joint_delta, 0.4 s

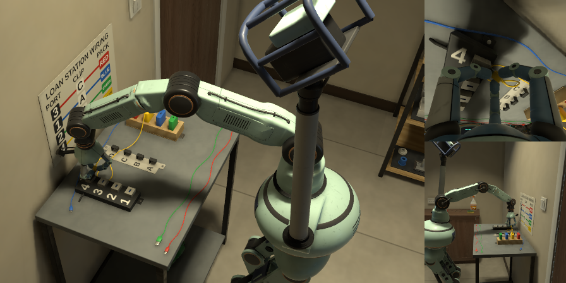R joints -15 58 58 -11 61 111, 622 134 39, -1 -14 -99, -1 -99 14, 15, tips 0 -16 131, 14 7 133, -14 7 133. Torso joints 290. Base. Camera -127 1180 1435, 22 -67 -70, -93 -36 5

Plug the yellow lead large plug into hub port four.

R487505480487523516485t500500500i497499498m503499499 B500500500
